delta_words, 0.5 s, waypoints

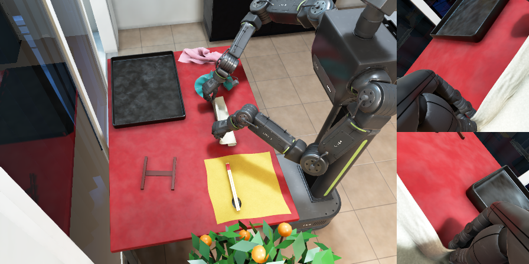R 67 1118 1004, 7 100 3, -91 8 -41, 0, tips 12 31 106, 21 40 105, 6 42 107, -9 36 47, -18 35 42. L 98 1116 800, 0 100 0, 98 0 -19, 0, tips 12 -29 105, 20 -40 105, 5 -41 106, -8 -36 47, -18 -35 43. Base. Camera 1161, 1 81 59, 100 -1 0

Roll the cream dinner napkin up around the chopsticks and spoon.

R left 12 down 2 near 2 tipaway 1 tipright 2t502517494i498494498m499492496r500499500l500499500 L left 10 down 4 near 2 tipright 2t501485495i497507497m499507496r500501500l500500500 B500500500
